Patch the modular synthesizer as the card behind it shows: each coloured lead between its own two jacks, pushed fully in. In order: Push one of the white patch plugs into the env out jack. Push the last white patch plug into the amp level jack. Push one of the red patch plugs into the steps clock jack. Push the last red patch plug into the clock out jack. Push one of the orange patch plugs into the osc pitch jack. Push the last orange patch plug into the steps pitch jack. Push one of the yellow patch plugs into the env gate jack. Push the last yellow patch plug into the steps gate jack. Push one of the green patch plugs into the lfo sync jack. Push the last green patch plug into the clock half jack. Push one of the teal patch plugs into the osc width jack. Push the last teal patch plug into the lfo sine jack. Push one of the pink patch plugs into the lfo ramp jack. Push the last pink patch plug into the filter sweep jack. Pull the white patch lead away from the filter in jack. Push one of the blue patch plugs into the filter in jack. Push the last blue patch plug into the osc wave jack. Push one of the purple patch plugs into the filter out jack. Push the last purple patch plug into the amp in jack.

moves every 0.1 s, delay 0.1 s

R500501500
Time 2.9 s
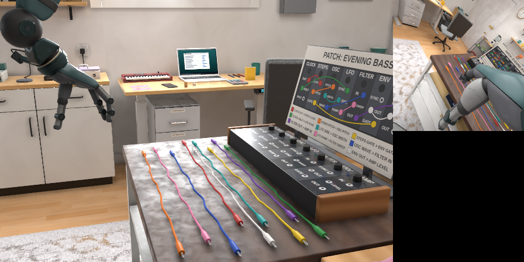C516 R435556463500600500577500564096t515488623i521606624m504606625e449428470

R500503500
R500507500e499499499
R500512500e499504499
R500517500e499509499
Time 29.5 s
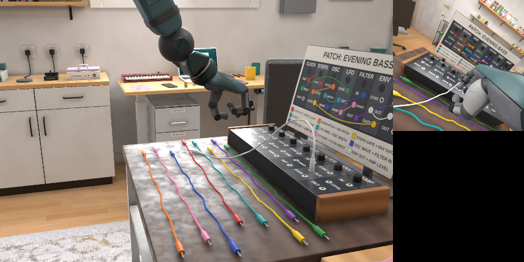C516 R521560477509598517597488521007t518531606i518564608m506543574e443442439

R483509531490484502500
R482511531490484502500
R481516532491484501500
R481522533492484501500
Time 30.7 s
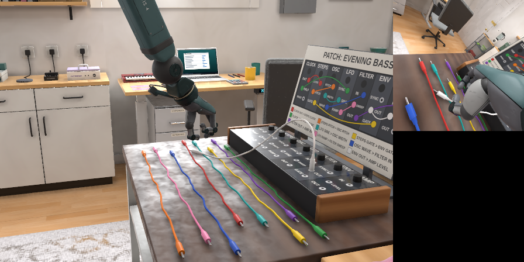C516 R504582504503600496577500563007t518531606i518564608m506543574e445456458

hold
hold
hold
R499505501499497499500t500501500i500498500
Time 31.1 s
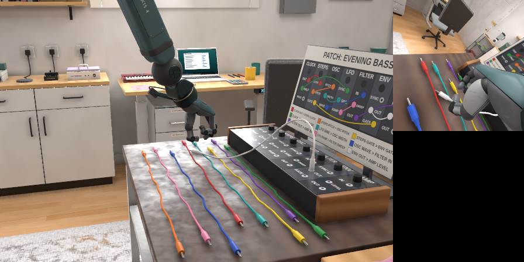C516 R504583504503600496577500563007t518531606i518564608m506543574e445457459

R497510502498495498500t500506498i501494498m500500498
R496516502497493497500t500503499i500497499m500501500
R495519502496492496500t500507497i501494497m500500498
R496518501497494497500t500498501i500502501m500500502
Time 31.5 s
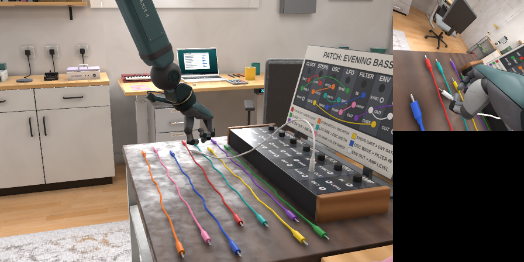C516 R503586505506600493573500568002t518535605i518560607m506544573e446459460

R498514501t500497502
R500510500i499503502
R501506500500500500500
R501503500
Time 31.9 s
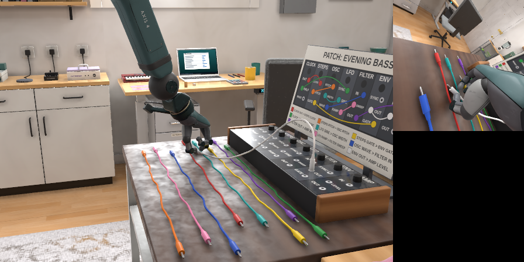C516 R502592505509599491570500572004t518533606i518561607m506543574e447463462

hold
R499502498i500501501
R497502497
R496502495i500501501
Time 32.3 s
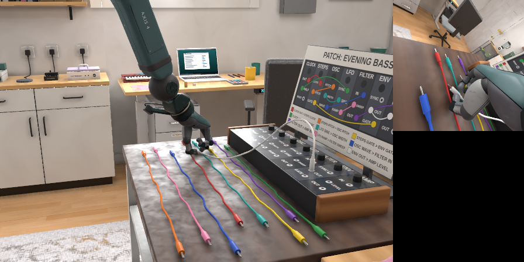C516 R502592505509599491570500572005t518532606i518561607m506543575e447463462

R494503494
R495504495
R497505497
R499506498
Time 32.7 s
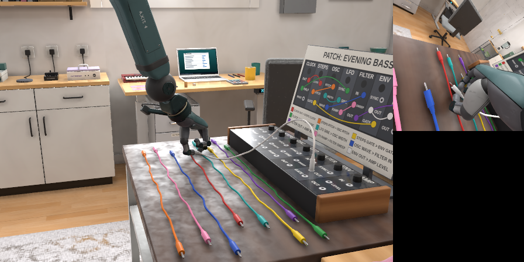C516 R500592503509599492570499572006t518532606i518563608m506544575e447462462

Ri500498500
Rt500505500i500499500
hold
Rt500504500
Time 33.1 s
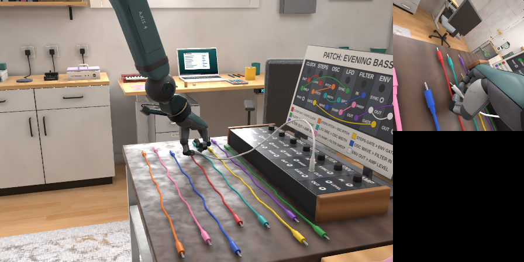C516 R500592503510599492570499572005t518533606i518563608m506544575e447463462

R499505498i500500501
Ri500500501
Ri500500501
Rt500498499i500498499m500500499
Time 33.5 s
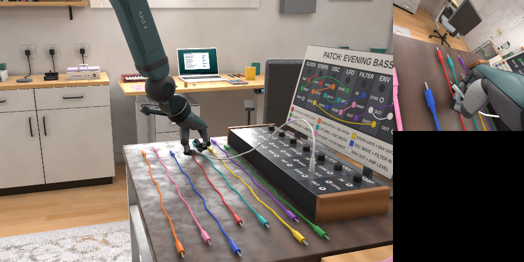C516 R500592503510599492570499572002t518536606i518564608m506544575e447462462

Rt500504497i501492497m500500497
Rt500502500i500500501m499500500
Ri500502501m500500501
Rt500499500i500499500m500500501
